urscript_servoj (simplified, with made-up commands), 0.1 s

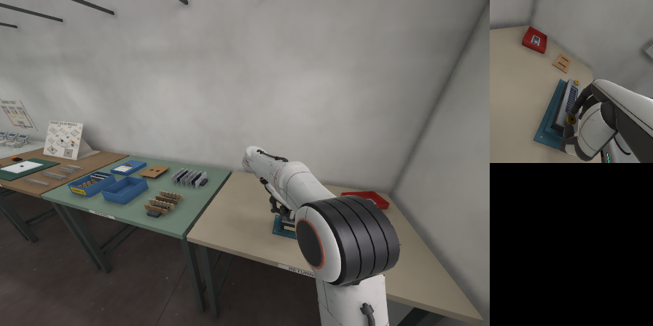R joints -23 21 84 -74 125 86, 569 76 62, -1 -4 -100, -27 -96 4, 15, tips 25 40 155, 25 92 156, 9 62 105, -14 57 94, -30 56 84. Torso joints 279. Base. Camera 32 171 576, 88 14 -45, 15 -99 0
servoj([-0.3948, 0.3665, 1.4633, -1.2984, 2.1835, 1.4963])
rq_move(226)
set_thumb([0.025, 0.040, 0.155])
set_index([0.025, 0.092, 0.156])
set_middle([0.009, 0.062, 0.105])
set_ring([-0.014, 0.057, 0.094])
set_little([-0.030, 0.056, 0.084])
set_torso([0.279])
set_base([0.000, 0.000, 0.0000])

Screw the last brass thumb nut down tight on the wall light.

servoj([-0.4072, 0.3257, 1.5176, -1.2808, 2.0878, 1.4753])
set_thumb([0.025, 0.041, 0.155])
set_ring([-0.014, 0.057, 0.093])
